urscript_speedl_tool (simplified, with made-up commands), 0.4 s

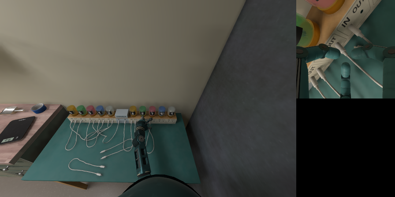R -30 751 488, 17 73 66, 13 65 -75, 24, tips 0 -20 137, 17 10 137, -18 10 136. Base. Head 17 43. Camera 801, 0 68 73, 100 0 0

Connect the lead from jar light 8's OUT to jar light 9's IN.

speedl(in_tool([0.015, 0.001, -0.073, 0.12, -0.03, -0.03]), a=5)
rq_move(216)
set_thumb([0.000, 0.000, 0.000])
set_index([-0.003, 0.001, 0.001])
set_middle([0.003, 0.001, 0.000])
set_base([-0.001, 0.000, 0.000])
set_head([0.00, 0.00])
